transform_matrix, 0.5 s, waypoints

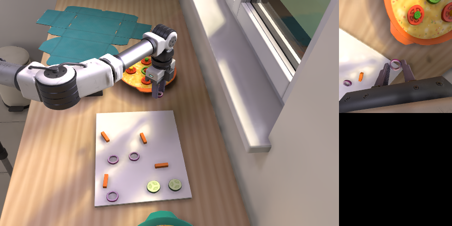R 822 136 82, 0 -1 -100, 53 85 -1, 32. Base. Camera 802 -685 815, 6 70 -71, 100 1 10
matrix: -0.846 0.534 -0.003 0.822 0.534 0.846 -0.009 0.136 -0.002 -0.009 -1.000 0.082; gripper: 0.032
base: 0.000 0.000 0.000

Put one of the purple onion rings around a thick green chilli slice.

matrix: -0.813 0.582 -0.003 0.774 0.582 0.813 -0.004 0.341 0.000 -0.005 -1.000 0.081
